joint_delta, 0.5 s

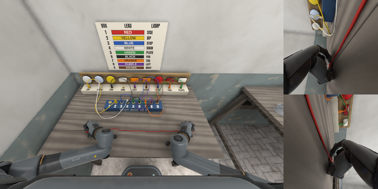R joints -5 55 -60 119 -38 -97 66, 362 -320 6, 4 -74 -67, 97 -13 20, 5, tips 17 32 108, 25 63 109, 6 44 74, -13 40 67. L joints 9 60 -70 119 -20 -111 80, 357 349 6, -14 73 -67, -91 -36 -20, 4, tips 17 -32 108, 25 -61 108, 6 -44 75, -13 -40 66. Torso joints 738. Base. Head 0 49. Camera 127 0 630, 66 0 -75, 0 -100 0

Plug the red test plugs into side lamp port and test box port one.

R502498498496501498495495t502509496i500489495m500500498r500500497 L500499499497502501500496t502486493i499512493m500500497r500500497 B500500500 E501500
